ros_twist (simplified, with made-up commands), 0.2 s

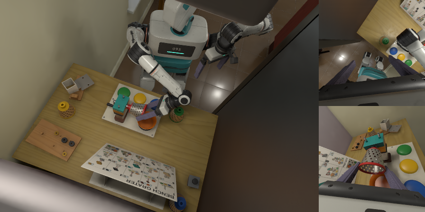R 511 -164 147, 14 -77 -62, -83 24 -49, 90. L 340 140 359, 0 0 -100, 50 -87 0, 128. Base. Camera 923 -182 1171, -41 10 -91, -5 99 13

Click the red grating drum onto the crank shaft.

right_twist: {linear: {x: 0.002, y: 0.009, z: 0.002}, angular: {x: 0.00, y: 0.00, z: 0.00}}
right_gripper: {position: 0.075}
left_twist: {linear: {x: 0.000, y: 0.000, z: 0.000}, angular: {x: 0.00, y: 0.00, z: 0.00}}
left_gripper: {position: 0.128}
cmd_vel: {linear: {x: 0.000, y: 0.000}, angular: {z: 0.00}}
